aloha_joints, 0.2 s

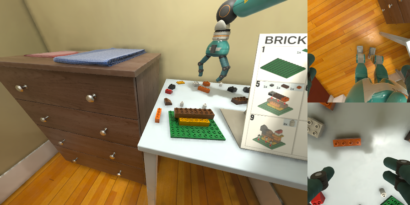R joints -16 98 10 90 -80 73 3, 317 -608 101, -1 1 -100, -99 12 2, 74, tips 0 -46 145, 12 45 147, -12 45 146. L joints 109 60 -49 114 -62 111 -4, 348 131 389, 0 0 -100, 0 -100 0, 126, tips 0 75 145, 12 -74 147, -12 -74 147. Torso joints 466. Base. Head -46 32. Camera 170 -64 256, 59 -61 -53, -72 -70 0
[1.896, 1.053, -0.859, 1.982, -1.074, 1.944, -0.067, 1.00, 0.000, 0.075, 0.145, 0.012, -0.074, 0.147, -0.012, -0.074, 0.147, -0.286, 1.709, 0.180, 1.568, -1.398, 1.272, 0.054, 0.59, 0.000, -0.046, 0.145, 0.012, 0.045, 0.147, -0.012, 0.045, 0.146, 0.466, 0.000, 0.000, 0.000, -0.799, 0.561]

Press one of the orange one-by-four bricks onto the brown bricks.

[1.896, 1.052, -0.860, 1.982, -1.073, 1.944, -0.066, 1.00, 0.000, 0.075, 0.145, 0.012, -0.074, 0.147, -0.012, -0.074, 0.147, -0.010, 1.671, -0.088, 1.433, -1.418, 1.282, -0.122, 0.59, 0.000, -0.047, 0.145, 0.012, 0.046, 0.147, -0.012, 0.046, 0.146, 0.466, 0.000, 0.000, 0.000, -0.797, 0.561]
